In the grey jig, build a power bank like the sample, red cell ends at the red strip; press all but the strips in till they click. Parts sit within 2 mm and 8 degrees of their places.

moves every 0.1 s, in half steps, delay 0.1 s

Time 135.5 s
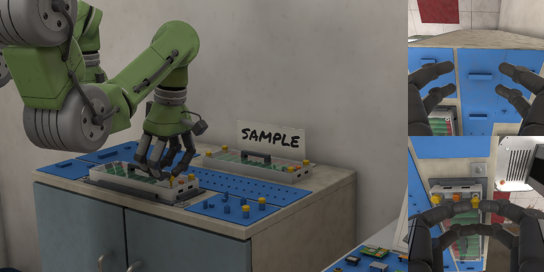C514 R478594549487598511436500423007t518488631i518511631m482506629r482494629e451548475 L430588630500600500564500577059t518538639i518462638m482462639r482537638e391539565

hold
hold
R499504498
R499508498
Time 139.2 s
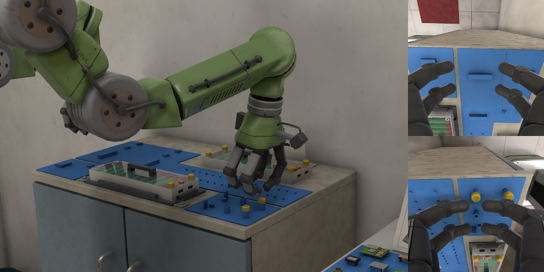C514 R519597532486598511436500423015t519485631i518515631m482514631r482485630e464545483 L430588630500600500564500577059t518538639i518462638m482462639r482537638e391539565

R499514498
R499510498
hold
hold
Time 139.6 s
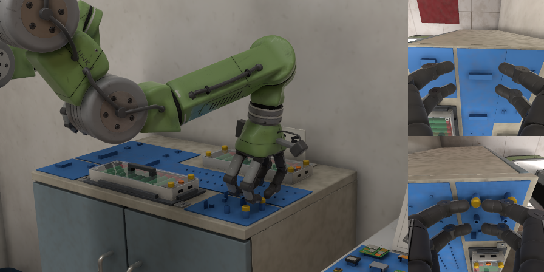C514 R519600532486598511436500423015t519485631i518515631m482514631r482485630e463546483 L430588630500600500564500577059t518538639i518462638m482462639r482537638e391539565

hold
Rt500505500i500495500m500495500r500505500
hold
Rt500505500i500495500m500495500r500505500
Rt500504500i500495500m500495500r500505500
Rt500499499i500499499m500495500r500505500
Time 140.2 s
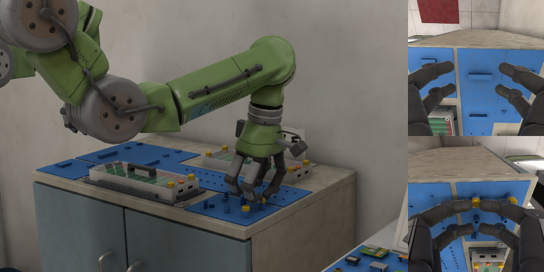C514 R519600532487598511436500423008t519489631i518512631m482510631r482490631e463546483 L430588630500600500564500577059t518538639i518462638m482462639r482537638e391539565

Rm500495500r500505500
Rt500503498i500495497m500497498r500502498
Rt500507496i500490494m500493494r500507494
Rt500510494i500485491m500488491r500512491
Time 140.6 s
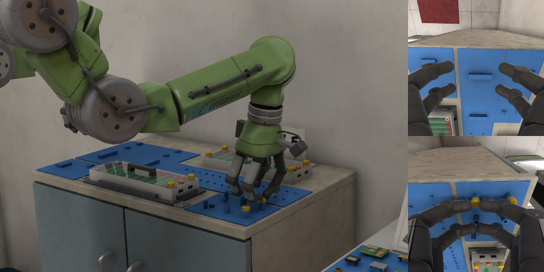C514 R519600532487598511436500423008t519488631i518511631m482507631r482493631e463546483 L430588630500600500564500577059t518538639i518462638m482462639r482537638e391539565

Rt500511494i500484491m500488492r500512492
R498496500i500483490
R499490498
R499478498t499511493
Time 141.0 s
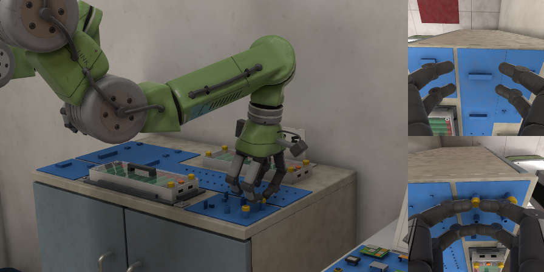C514 R519600532487598511436500423007t519489631i518511631m482506629r482494629e463546483 L430588630500600500564500577059t518538639i518462638m482462639r482537638e391539565

R498460500
R483452512
R456450537
R430462557
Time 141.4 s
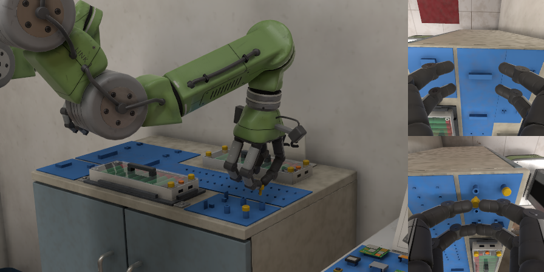C514 R518593533487598512436501423007t518489632i518511631m482506629r482494629e463545483 L430588630500600500564500577059t518538639i518462638m482462639r482537638e391539565

R412482573
R402496581
R399500584
R399500584
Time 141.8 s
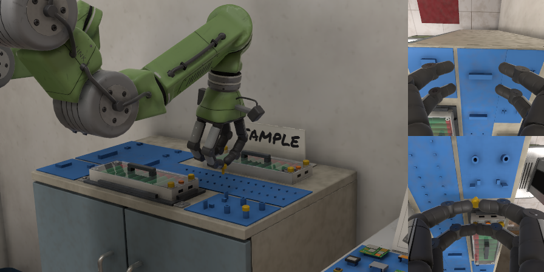C514 R500588548487599511436500423007t518489632i518511631m482506629r482494629e459545485 L430588630500600500564500577059t518538639i518462638m482462639r482537638e391539565

R401500583
R402498581
R401498583
R399498582
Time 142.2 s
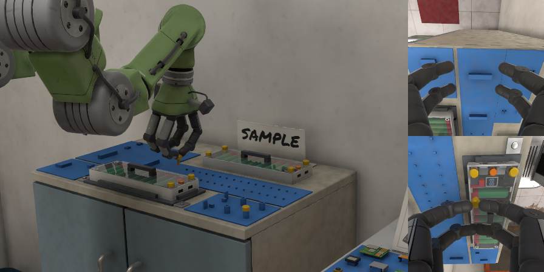C514 R478588567487599510436500423007t518489632i518511631m482506629r482494629e458546491 L430588630500600500564500577059t518538639i518462638m482462639r482537638e391539565

R399498582
R404500581
R409500579
R425506562
